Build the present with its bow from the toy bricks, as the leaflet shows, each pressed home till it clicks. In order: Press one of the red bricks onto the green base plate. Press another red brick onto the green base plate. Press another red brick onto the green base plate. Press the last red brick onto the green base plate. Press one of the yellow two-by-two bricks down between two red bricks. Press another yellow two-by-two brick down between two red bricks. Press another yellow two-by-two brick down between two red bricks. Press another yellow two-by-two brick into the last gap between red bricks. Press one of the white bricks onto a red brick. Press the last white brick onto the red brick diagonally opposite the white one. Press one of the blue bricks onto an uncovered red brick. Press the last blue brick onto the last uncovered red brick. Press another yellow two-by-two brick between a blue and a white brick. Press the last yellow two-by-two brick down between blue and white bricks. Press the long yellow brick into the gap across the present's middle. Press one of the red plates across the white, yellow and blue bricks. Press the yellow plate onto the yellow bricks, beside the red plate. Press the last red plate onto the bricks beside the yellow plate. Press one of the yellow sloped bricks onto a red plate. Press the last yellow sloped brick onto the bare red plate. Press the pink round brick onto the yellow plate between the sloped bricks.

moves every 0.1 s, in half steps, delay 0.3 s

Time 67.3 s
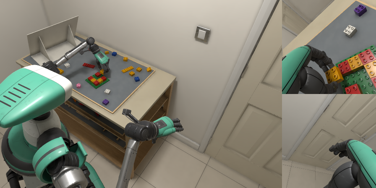C546 R530682372522596516578472556096t515488623i521606624m504606625r487607622l472604602e474690285 L432745541500600501422500563026t515474624i524434625m506433625r490458556l478458551e357713503

L474512497
L490510498
hold
L500502500
hold
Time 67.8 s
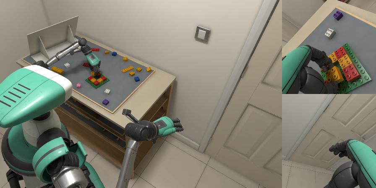C546 R530682372522596516578472556096t515488623i521606624m504606625r487607622l472604602e474690285 L421747539500600500428500569026t515474624i524434625m506433625r490457556l478458551e348711501

hold
L498502500504500496500e486490499
L496506498508500492500
L494506498510500492500
L496506498508500494500
L498508500504500496500
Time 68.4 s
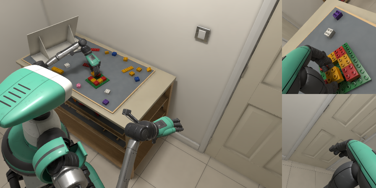C546 R530682372522596516578472556096t515488623i521606624m504606625r487607622l472604602e474690285 L421748539502600502428500569026t515474624i524434625m506433625r490457556l478458551e345710501

L500510500
hold
L498502498498500500500
L500504500492500506500
L502508504489500513500
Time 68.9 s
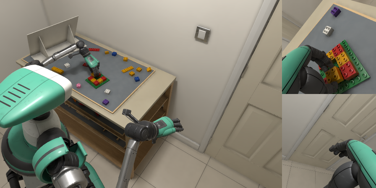C546 R530682372522596516578472556096t515488623i521606624m504606625r487607622l472604602e474690285 L420750539506600506428500569026t515474624i524434625m506433625r490457556l478458551e342709500

L504506502490500510500
hold
hold
hold
L500506500
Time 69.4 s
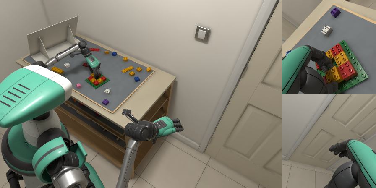C546 R530682372522596516578472556096t515488623i521606624m504606625r487607622l472604602e474690285 L421752539501600500428500569026t515474624i524434625m506433625r490457556l478458551e347712501

L500512500498500500500
L500512500
L500508500
L500508500
L500510500
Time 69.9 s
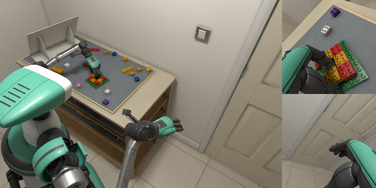C546 R530682372522596516578472556096t515488623i521606624m504606625r487607622l472604602e474690285 L420753539500600499428501569026t515474624i524434625m506433625r490457556l478458551e347712501

L500510500
L500514500
L500518500
L498520500
hold
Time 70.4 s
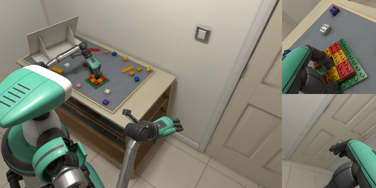C546 R530682372522596516578472556096t515488623i521606624m504606625r487607622l472604602e474690285 L420755539500600499427501569026t515474624i524434625m506433625r490457556l478458551e347713501

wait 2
L500508500t502488497i499507498m500506498
L500504500t499500500i500501500m500501500
L500502500t500501500i500499500m500499500
Lt500501500i500498500m500498500
L498496500t500501500i500498500m500498500
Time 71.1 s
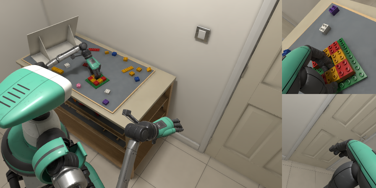C546 R530682371522596516578472556096t515488623i521606624m504606625r487607622l472604602e474690285 L421755539500600499427501569027t515475624i524434625m506433625r490457556l478458551e347713501

L500486500t500502500i500497500m500497500
L502470500t500503500i500497500m500497500
L504460500500498500500i500497500m500497500r500501502l500501501
L516456503500490500500i500497500m500498500r500503504l501502505
L532458507500480500500t501502500i500496500m500496500r500501505l500501504
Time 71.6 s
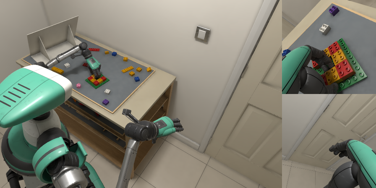C546 R530682372522596516578472556096t515488623i521606624m504606625r487607622l472604602e474690285 L420755539500600499428501569032t514478624i524431625m506430625r490457556l478458551e347713501

L552468508500466500500r500501503l501502504
L571480511500454500500t501502501r500500502l501501504
L585490514500446500500r500500502l501500504
L595494516500440500500r500500502
L599496516502438500500r500500502
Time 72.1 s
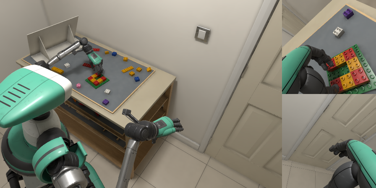C546 R530682372522596516578472556096t515488623i521606624m504606625r487607622l472604602e474690285 L429744541500600499416501554041t515481624i524425625m506425625r490459561l479461556e352712502

L599496516502438500500r500500502l500500501e544502502
L597496516502438500500r500500502
L597496516502436500500
L599498516502436498500r500501501
L599498516504438500500
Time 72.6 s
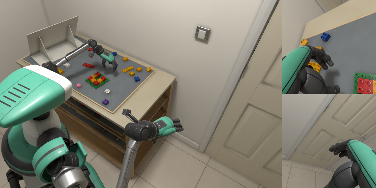C546 R530682372522596516578472556096t515488623i521606624m504606625r487607622l472604602e474690285 L451743544499600499400500508043t515482625i524425625m506424625r490459564l479461559e362713503

L593500514504440500500
L587502514502444500500
L571506511502454500500
L552506508504466500500
L530508505504478500500
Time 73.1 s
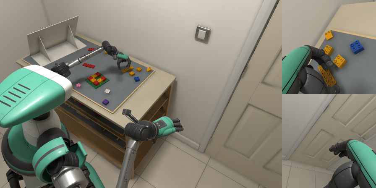C546 R530682372523596516578472556096t515488623i521606624m504606625r487607622l472604602e474690285 L477742549500600499411499454043t515482625i524425625m506424625r490460566l479461560e382712501

L514508503502490500500
L504508502500496500500
hold
hold
hold
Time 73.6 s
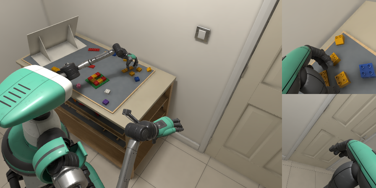C546 R530682372522596516578472556096t515488623i521606624m504606625r487607622l472604602e474690285 L489743551500600500427500431043t515482625i524425625m506424625r490460566l479461560e396709497

hold
hold
L498500500
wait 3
L500516500
L500532500
L500546500
L500548500t500496500i499502501m500502501
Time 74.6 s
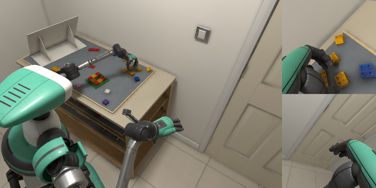C546 R530682372522596516578472556096t515488623i521606624m504606625r487607622l472604602e474690285 L489744551500600500428500431043t515482625i524425625m506424625r490460566l479461560e396710496

L498540500t500494500i499504501m500504501
L498526500i500505500m500505500
L500512500t500495500i500507500m500506500
Lt500495500i500506500m500506500
L500500500t500495500i500506500m500505500
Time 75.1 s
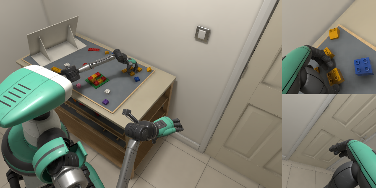C546 R530682372522596516578472556096t515488623i521606624m504606625r487607622l472604602e474690285 L489755551500600500428500431038t515479625i523426626m506426626r490460566l479461560e396714495

Lt500495499i500503499m500502499
Lt501485496i499507498m500506497r500500498l500500498
Lt502476492i498511496m500510495r500500497
Lt502473491i498513496m500512495l501500497
Li498515496m500512496r500500497
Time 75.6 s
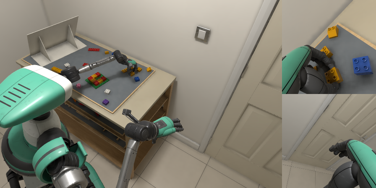C546 R530682372522596516578472556096t515488623i521606624m504606625r487607622l472604602e474690285 L489756551500600500428500431028t515476625i524433626m506432626r490460566l479461560e396714495

Lr500500497l501499498
L500492500r500500497l500500498
L500484500t503474491r500500497l500500498
L500472500500498500500
L496462498m499513495r499499498l500499498
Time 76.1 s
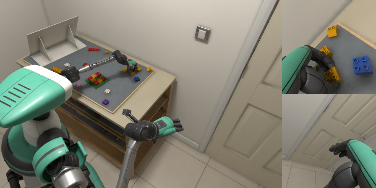C546 R530682372522596516578472556096t515488623i521606624m504606625r487607622l472604602e474690285 L489756551500600500428500431026t515474624i523433626m507433625r491460561l479460556e396715495

L484456495e479486513
L470458493e463490520
L448468490r500499499l500499498
L429482487
L413490484500498500500
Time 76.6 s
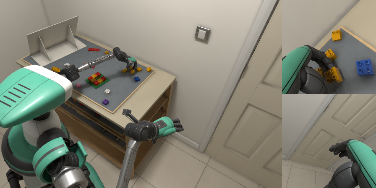C546 R530682372522596516578472556096t515488623i521606624m504606625r487607622l472604602e474690285 L487748550500600500428500430026t515474624i523433626m506433625r490459558l478459553e392712498

L401496480r500499499
L395498479498498502500
L397498479498498500500
L397500481498498500500
L397500481
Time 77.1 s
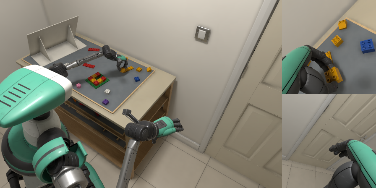C546 R530682372522596516578473556096t515488623i521606624m504606625r487607622l472604602e474690285 L468744547500600501429501430026t515474624i523433626m506433625r490458557l478459551e372714502

L405502482498498500500
L415506484
L435510487
L456512492498498502500
L476512497
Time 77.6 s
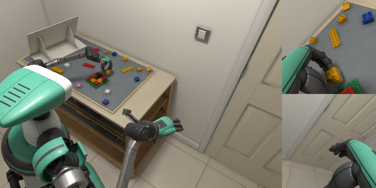C546 R530682372522596516578472556096t515488623i521606624m504606625r487607622l472604602e474690285 L442744541501600501430501428026t515474624i523433626m506433625r490458556l478459551e343707501

L490510498
L498506500
hold
hold
hold
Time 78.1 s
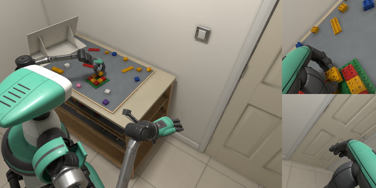C546 R530682372522596516578472556096t515488623i521606624m504606625r487607622l472604602e474690285 L431747539500600500431500427026t515474624i523433626m506433625r490458556l478459551e332699498

L498502500496500492500
L496504502489500486500
L494506502487500487500
L496506502491498488500
L498508500
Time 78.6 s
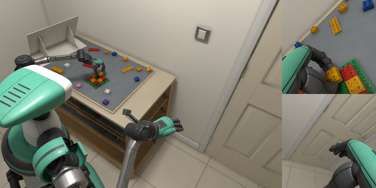C546 R530682372522596516578472556096t515488623i521606624m504606625r487607622l472604602e474690285 L431748539503600497431500427026t515474624i523433626m506433625r490458556l478459551e331698497

L500510500498500498500
L498506500
L498504502500500500500
L500504498506500506500
L504506496513500511500
